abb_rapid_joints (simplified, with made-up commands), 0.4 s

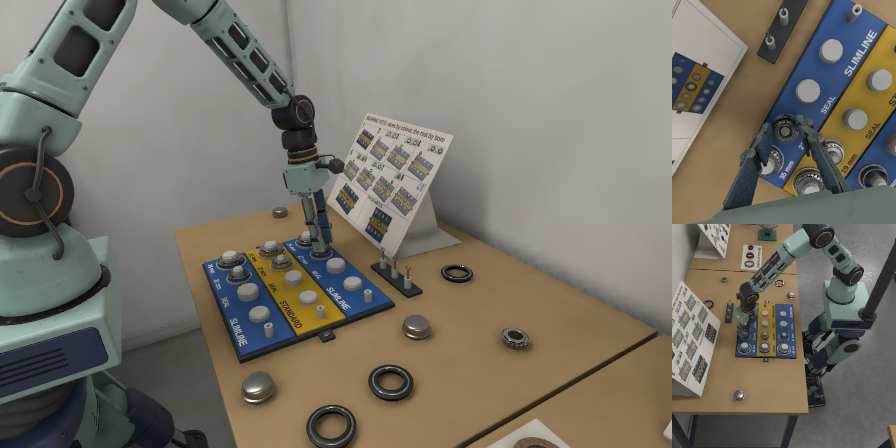R joints -34 37 -14 106 0 35 68, 504 157 43, 10 -11 -99, -71 -70 1, 40. Torso joints 392. Base. Camera 188 -591 435, 39 83 -40, 89 -45 -6
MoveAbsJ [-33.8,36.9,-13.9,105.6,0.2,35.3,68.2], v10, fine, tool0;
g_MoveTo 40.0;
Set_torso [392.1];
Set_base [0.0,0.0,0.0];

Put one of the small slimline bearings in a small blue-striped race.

MoveAbsJ [-33.6,37.8,-13.7,105.6,0.4,34.4,68.1], v20, fine, tool0;
g_MoveTo 50.2;
Set_base [0.1,0.0,0.0];
